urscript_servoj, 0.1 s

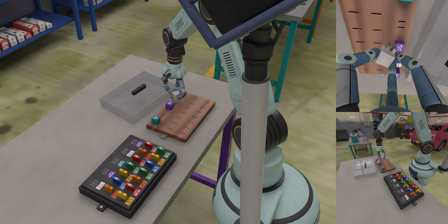R joints 31 21 108 5 46 -8, 391 -233 106, -1 1 -100, 90 -44 -1, 14, tips 0 -34 145, 5 3 146, -5 3 146. Torso joints 289. Base. Camera -170 766 904, 40 -68 -62, -86 -51 0
servoj([0.5337, 0.3634, 1.8786, 0.0913, 0.8053, -0.1402])
rq_move(230)
set_thumb([0.000, -0.034, 0.145])
set_index([0.005, 0.003, 0.146])
set_middle([-0.005, 0.003, 0.146])
set_torso([0.289])
set_base([0.000, 0.000, 0.0000])

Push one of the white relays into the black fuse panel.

servoj([0.6284, 0.3791, 1.8612, 0.0969, 0.8181, -0.3656])
rq_move(177)
set_thumb([0.000, 0.005, 0.124])
set_index([-0.036, -0.021, 0.094])
set_middle([0.036, -0.021, 0.094])
set_base([0.000, 0.000, -0.0001])
